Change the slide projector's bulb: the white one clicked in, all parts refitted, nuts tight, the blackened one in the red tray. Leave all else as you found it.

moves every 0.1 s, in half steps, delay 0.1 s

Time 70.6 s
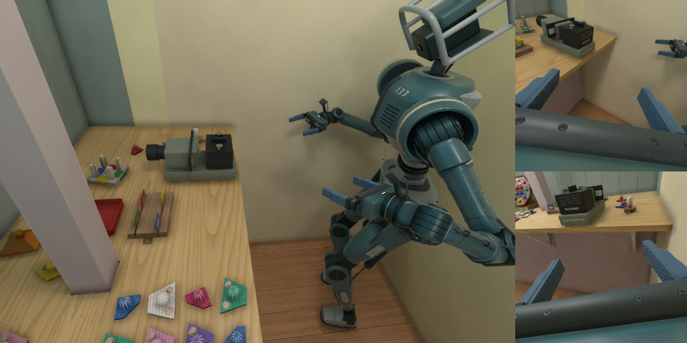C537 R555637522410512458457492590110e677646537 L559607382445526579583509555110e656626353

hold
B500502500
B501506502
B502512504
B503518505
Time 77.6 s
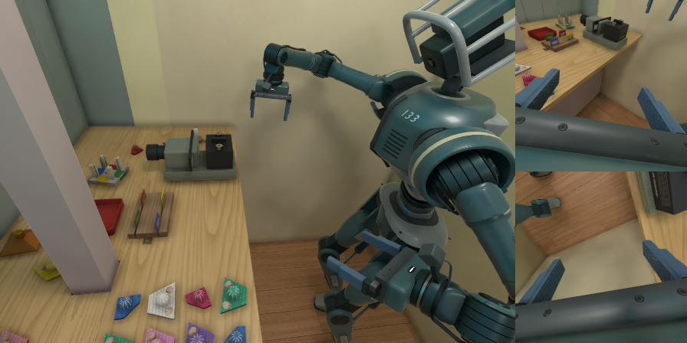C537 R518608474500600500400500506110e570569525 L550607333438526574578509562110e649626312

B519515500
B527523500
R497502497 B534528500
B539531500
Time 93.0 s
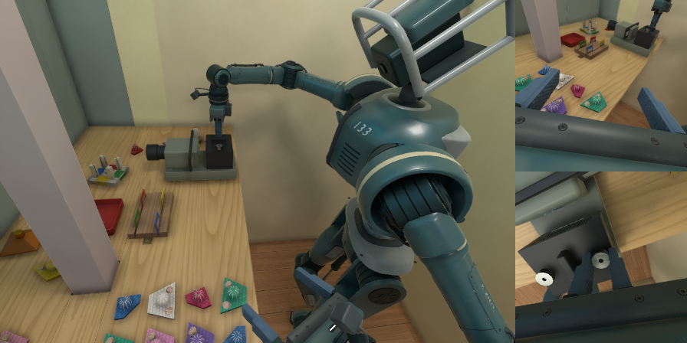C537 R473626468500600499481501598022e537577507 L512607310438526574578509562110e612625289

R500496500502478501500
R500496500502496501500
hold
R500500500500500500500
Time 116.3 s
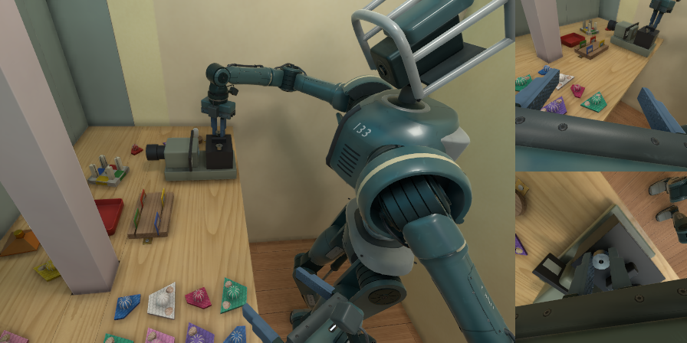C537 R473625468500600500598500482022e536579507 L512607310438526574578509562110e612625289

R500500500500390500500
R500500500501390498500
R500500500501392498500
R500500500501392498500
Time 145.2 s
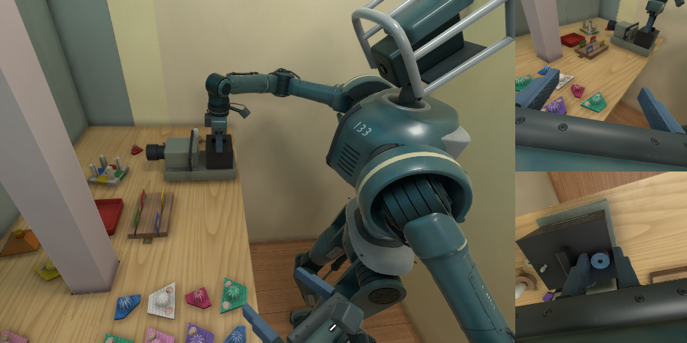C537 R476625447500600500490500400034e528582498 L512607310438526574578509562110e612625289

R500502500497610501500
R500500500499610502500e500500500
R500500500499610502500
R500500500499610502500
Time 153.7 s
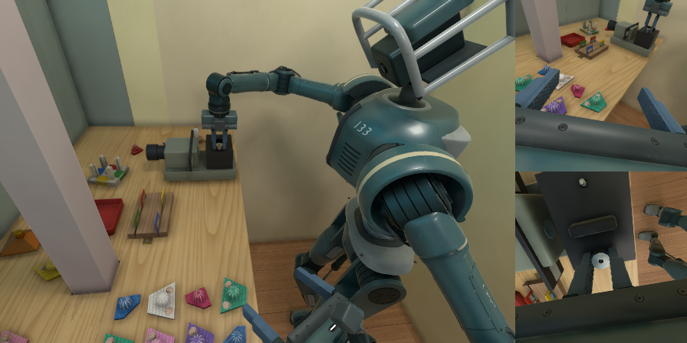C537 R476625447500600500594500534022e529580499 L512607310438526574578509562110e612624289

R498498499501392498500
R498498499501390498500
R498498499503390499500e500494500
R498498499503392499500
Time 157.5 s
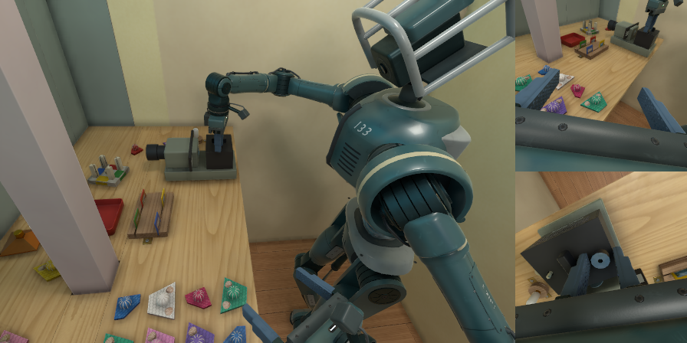C537 R476625447500600500476500403034e528582498 L512607310438526574578509562110e612625289

R500500500500518500500
R500498500500460500500
R501498498500414500500e501492503
R501496498501394498500
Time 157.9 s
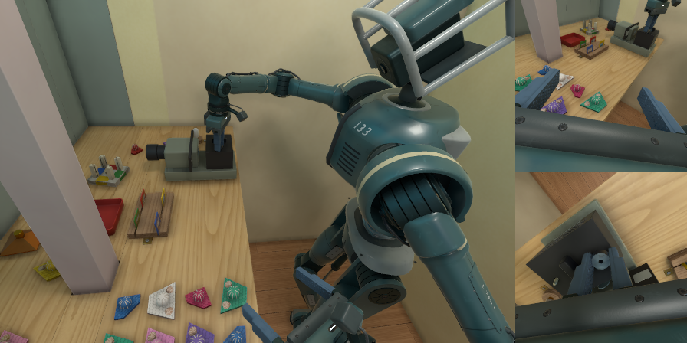C537 R476626447500600500497500400022e528582498 L512607310438526574578509562110e612624289

R501496498501390498492
R501496498501390498500
R500498500503392499500
R500500500503392499500e501492503
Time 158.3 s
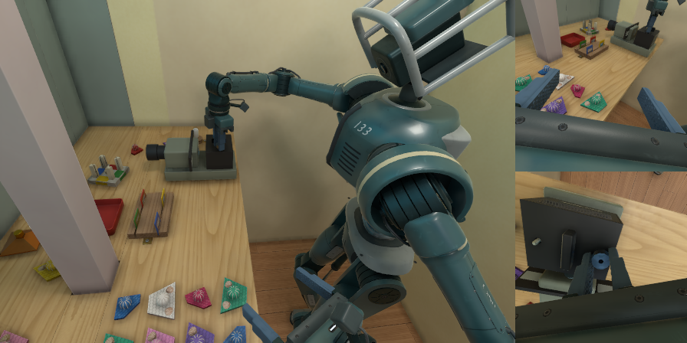C537 R476625447500600500571500430022e528581498 L512607310438526574578509562110e612624289

R500500500501390498500
R500498500501390498500
R500498500501392498500
R500500500503392499500
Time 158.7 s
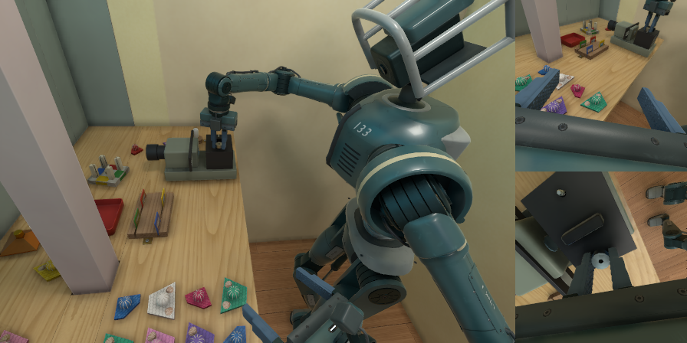C537 R476625447500600500600500504022e528580498 L512607310438526574578509562110e612625289

R500500500503390499500e500494500
R500500500501390498500
R500500500501392498500
R500502500501392498500
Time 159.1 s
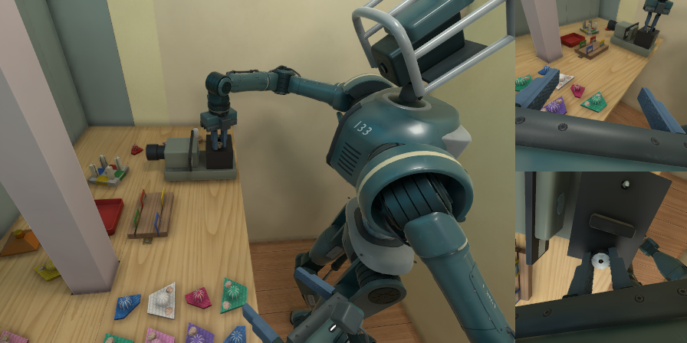C537 R476625447500600500565500576022e528580499 L512607310438526574578509562110e612624289

R500500500501390498500
R500498500501390498500e501492503
R498498499503390499500
R498498499503392499500
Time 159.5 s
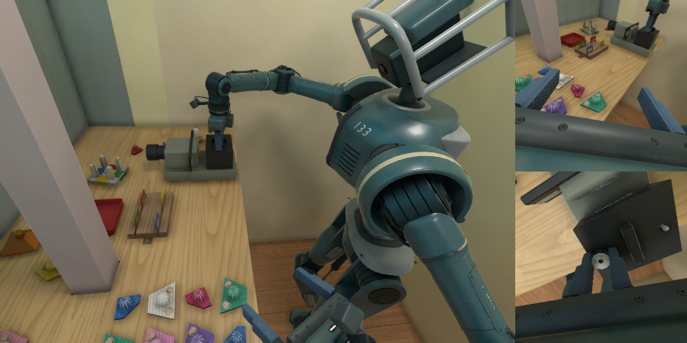C537 R476625447500600500489500599022e528579498 L512607310438526574578509562110e612625289

R498498499500398500500
R498498499498436499500
R498500499500478500500
hold
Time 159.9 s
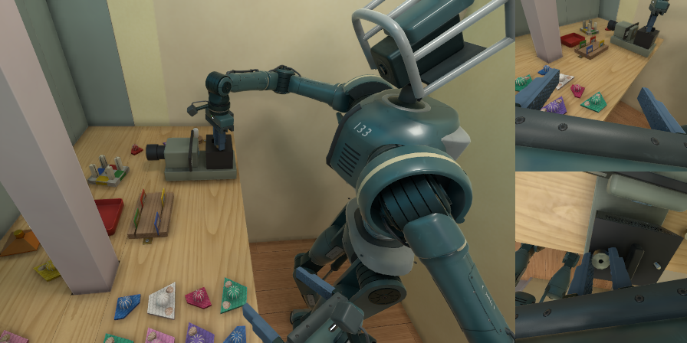C537 R476625447500600500444500583022e528579499 L512607310438526574578509562110e612625289

hold
R499498497
R499496497
hold
hold
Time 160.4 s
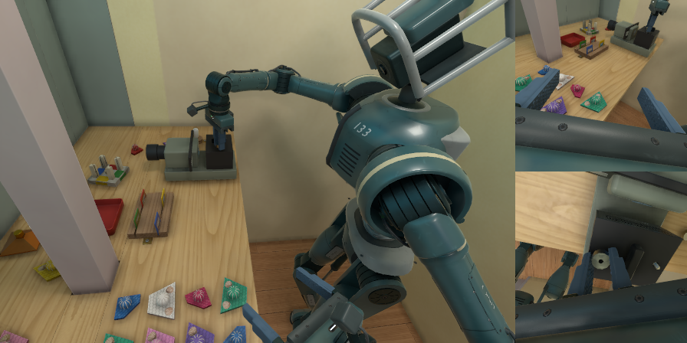C537 R476624447500600501443500582022e528579498 L512607310438526574578509562110e612625289

hold
R499488497497500501500
R495478494497502501500
R489476480497506501500
R481480461500510500500e475484467
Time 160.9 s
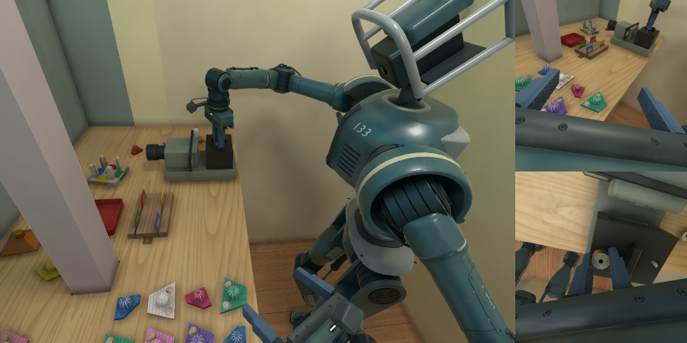C537 R475621445499600499445500583022e527577497 L512607310438526574578509562110e612625289

R469496438500516500500e460490446
R462516421500522500500e456500432
R458534414500528500500e456508419
R456540413499532502500
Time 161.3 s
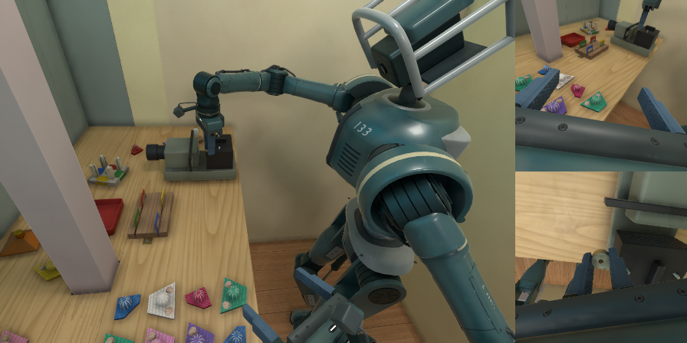C537 R467623429500600499459501591022e518577483 L512607310438526574578509562110e612625289

R460554420499534502500
R462566427499534502500
R468578440499532502500
R475586452499528502500
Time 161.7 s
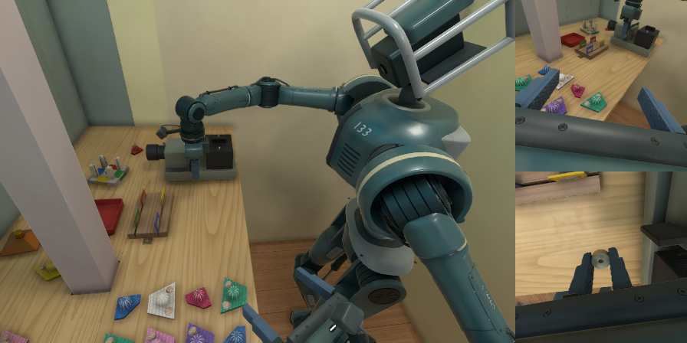C537 R459637413500600500483500598022e513583465 L512607310438526574578509562110e612625289

R483584467499522502500
R491574482500516500500
R496556492500512500500
R499540497
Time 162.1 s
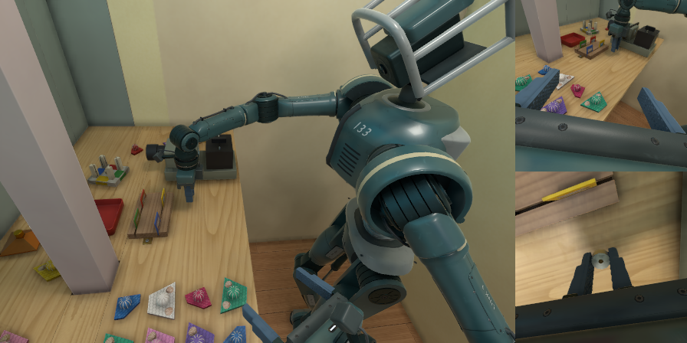C537 R457653409500600500496500600022e513591457 L512607310438526574578509562110e612625289

R498526499499502502500
R500516500
R500508500
hold
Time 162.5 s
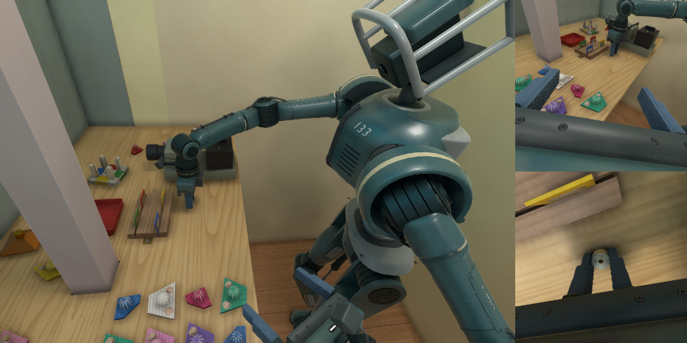C537 R457657408499600499497500600022e513593457 L512607310438526574578509562110e612625289

hold
R500500500500500500512
hold
hold
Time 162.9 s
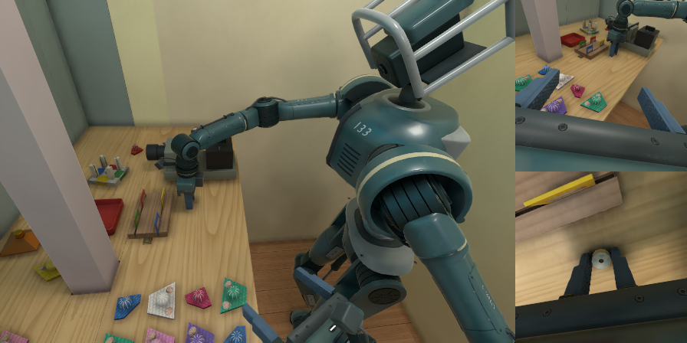C537 R457657408499600499497501600034e513593457 L512607310438526574578509562110e612625289

hold
R500496500
R500486500
R501470503499500502500e498478514
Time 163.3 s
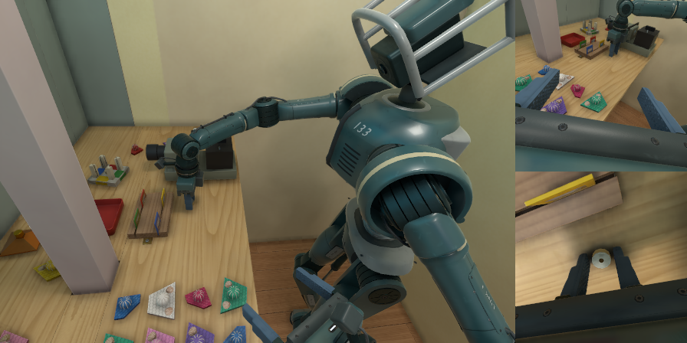C537 R456656408499600499497501600034e513592457 L512607310438526574578509562110e612625289

R503450505498500506500
R506432514498498512500
R513420527498498520500
R519416541498496527500
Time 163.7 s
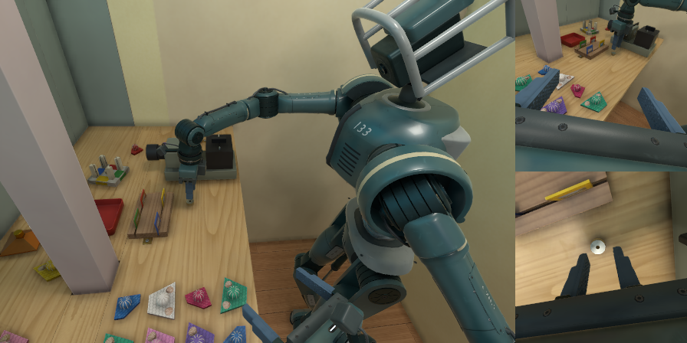C537 R458642411490599498496501600034e514586468 L512607310438526574578509562110e612625289

R526422552497496529500
R532434558497496530500
R535444563496496532500
R537450568496496532500
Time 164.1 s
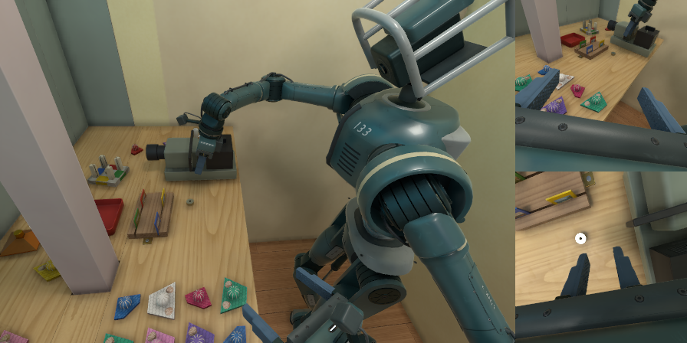C537 R465627424467594495493502600034e522581489 L512607310438526574578509562110e612625289

R539456569498496533500
R543462572498496533500
R543464576498494533500
R545468579497496529500
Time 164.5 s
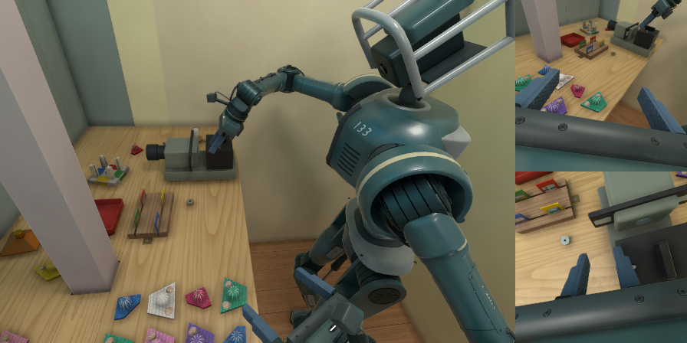C537 R474617440444583492489502599034e539580510 L512607310438526574578509562110e612625289

R543472578499498525500
R536480572500498521500
R525494562500498515500
R510506543500498508500
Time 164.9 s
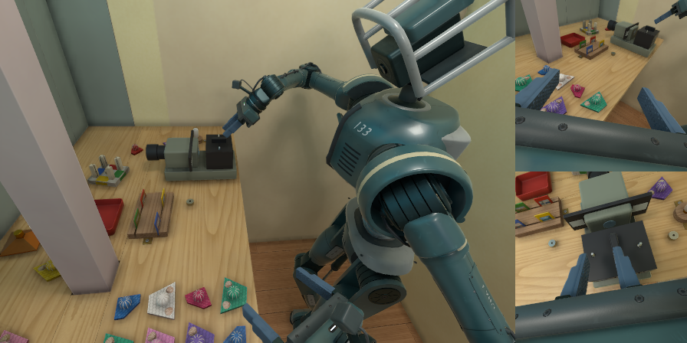C537 R482613455432573490487501599034e561580522 L512607310438526574578509562110e612625289

R497514522
R493514508502500501500
hold
hold
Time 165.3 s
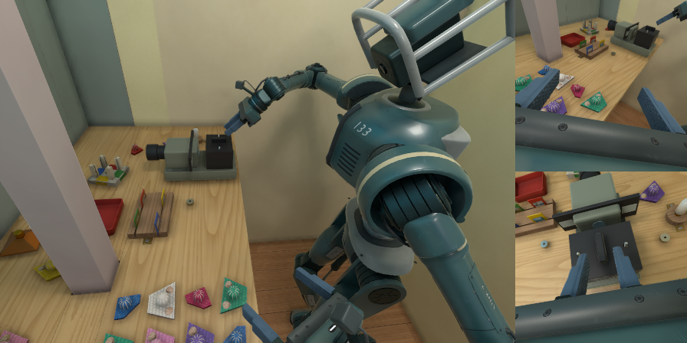C537 R481615458431571490487500599034e564581523 L512607310438526574578509562110e612625289

hold
R496506499
R490512497
R483522495e487504496
R476530495e483504495
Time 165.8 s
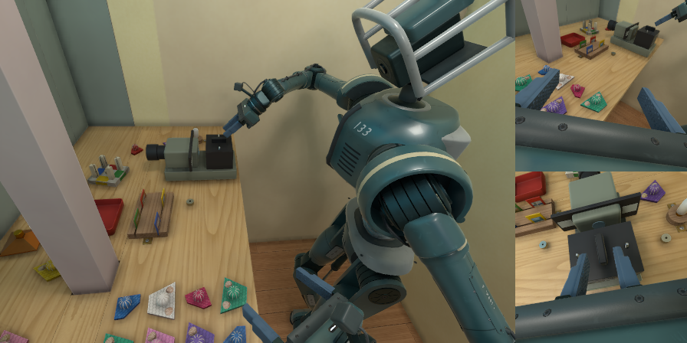C537 R479618458431572490487500599034e562581522 L512607310438526574578509562110e612624289

R474530496
R478524495
R487516496
R490510499
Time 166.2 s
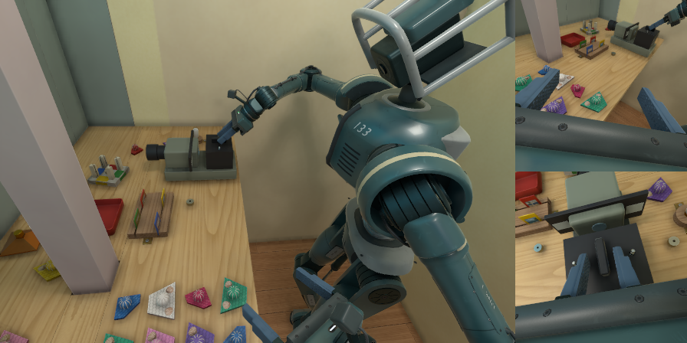C537 R475623457431572490487500599034e558583521 L512607310438526574578509562110e612625289

hold
hold
R500500500499500502472
hold
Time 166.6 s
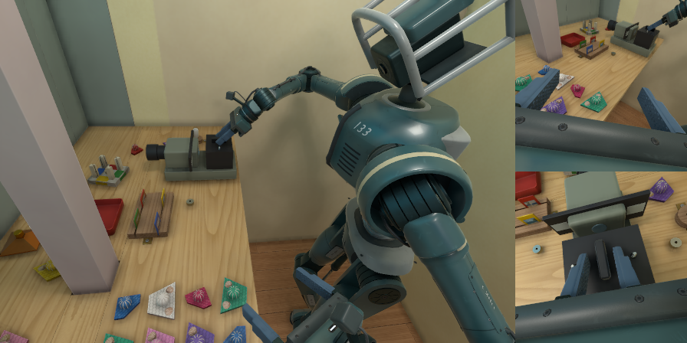C537 R474624457430571490487500599028e558583521 L512607310438526574578509562110e612625289

R500502500
hold
hold
hold
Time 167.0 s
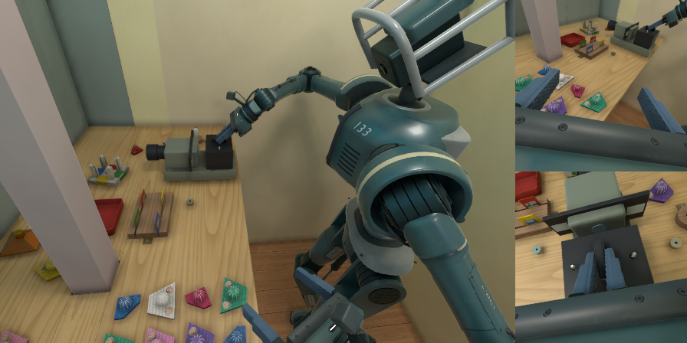C537 R474624457430571490487500599013e558583521 L512607310438526574578509562110e612625289

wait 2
R500492500
R500478500
R500454500
R502436501500500500500
R502422501
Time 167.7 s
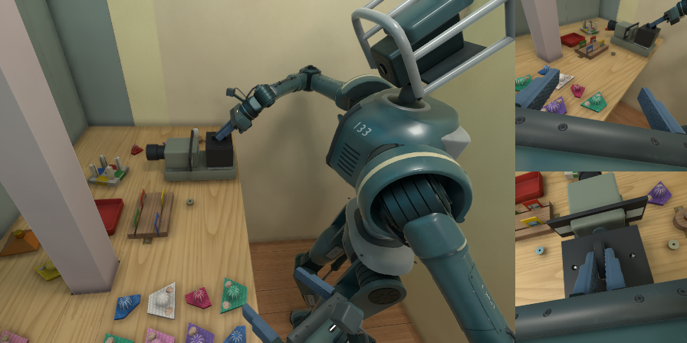C537 R474618457430571490487501599012e558580521 L512607310438526574578509562110e612625289

R503418499
R502430492
R503446484500498500500
R504464459500496500500
